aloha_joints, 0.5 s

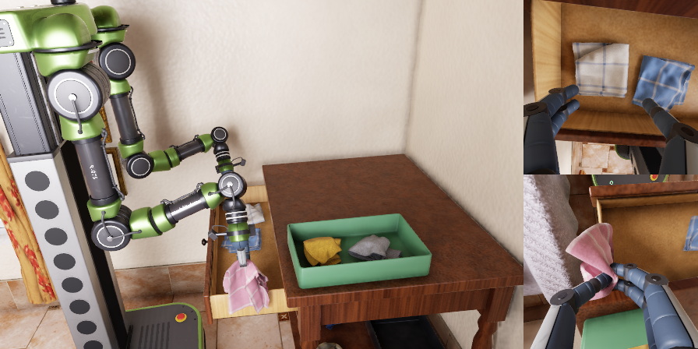R joints 0 -6 117 -34 -107 -96, 421 -263 818, 6 13 -99, 8 99 13, 0, tips 0 -6 141, 12 7 144, -12 6 144. L joints 23 -5 104 42 -106 67, 443 285 762, 21 -2 -98, -8 -100 0, 90, tips 0 54 146, 12 -53 147, -12 -52 147. Torso joints 601. Base. Camera 363 -1187 1542, 12 89 -43, 99 -16 -5
[0.408, -0.087, 1.812, 0.732, -1.848, 1.165, 0.71, 0.000, 0.054, 0.146, 0.012, -0.053, 0.147, -0.012, -0.052, 0.147, 0.004, -0.110, 2.034, -0.595, -1.865, -1.669, 0.00, 0.000, -0.006, 0.141, 0.012, 0.007, 0.144, -0.012, 0.006, 0.144, 0.601, 0.000, 0.000, 0.000]

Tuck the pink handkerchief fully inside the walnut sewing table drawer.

[0.408, -0.087, 1.812, 0.732, -1.848, 1.165, 0.71, 0.000, 0.054, 0.146, 0.012, -0.052, 0.147, -0.012, -0.053, 0.147, -0.027, -0.104, 2.032, -0.591, -1.886, -1.644, 0.00, 0.000, 0.015, 0.129, 0.012, -0.012, 0.135, -0.012, -0.012, 0.135, 0.601, 0.000, 0.000, 0.000]
